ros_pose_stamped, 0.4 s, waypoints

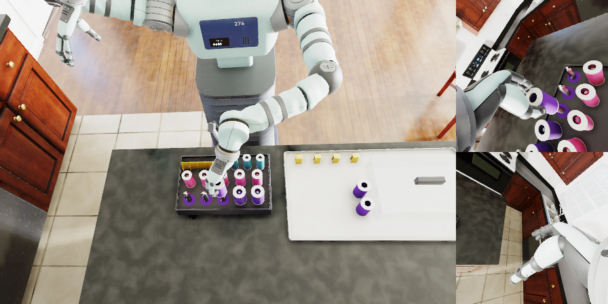R 327 -358 465, 0 0 -100, 83 -56 0, 81, tips 13 -10 103, 18 89 104, 3 90 105. L 584 -39 171, 0 -1 -100, -87 50 0, 33, tips 13 -17 105, 18 -63 106, 3 -62 105. Base. Camera 952 82 1046, -47 -9 -88, -2 100 -10
right_pose: {position: {x: 0.3273, y: -0.3577, z: 0.4655}, orientation: {x: -0.884, y: -0.467, z: -0.001, w: 0.002}}
right_gripper: {position: 0.0806}
right_thumb: {thumb_x: 0.0126, thumb_y: -0.0103, thumb_z: 0.1033}
right_index: {index_x: 0.0178, index_y: 0.0890, index_z: 0.1043}
right_middle: {middle_x: 0.0034, middle_y: 0.0896, middle_z: 0.1053}
left_pose: {position: {x: 0.5835, y: -0.0386, z: 0.1707}, orientation: {x: 0.499, y: -0.867, z: 0.003, w: 0.001}}
left_gripper: {position: 0.0331}
left_thumb: {thumb_x: 0.0132, thumb_y: -0.0166, thumb_z: 0.1046}
left_index: {index_x: 0.0179, index_y: -0.0626, index_z: 0.1057}
left_middle: {middle_x: 0.0033, middle_y: -0.0621, middle_z: 0.1049}
base: {forward: 0.0000, left: 0.0000, turn_left: 0.000}

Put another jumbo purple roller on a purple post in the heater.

right_pose: {position: {x: 0.3273, y: -0.3578, z: 0.4655}, orientation: {x: -0.884, y: -0.467, z: -0.001, w: 0.001}}
left_pose: {position: {x: 0.5833, y: -0.0374, z: 0.1621}, orientation: {x: 0.499, y: -0.867, z: 0.002, w: 0.001}}
left_gripper: {position: 0.0181}
left_thumb: {thumb_x: 0.0137, thumb_y: -0.0296, thumb_z: 0.1017}
left_index: {index_x: 0.0177, index_y: -0.0517, index_z: 0.1036}
left_middle: {middle_x: 0.0035, middle_y: -0.0598, middle_z: 0.1044}
base: {forward: 0.0000, left: -0.0001, turn_left: 0.000}
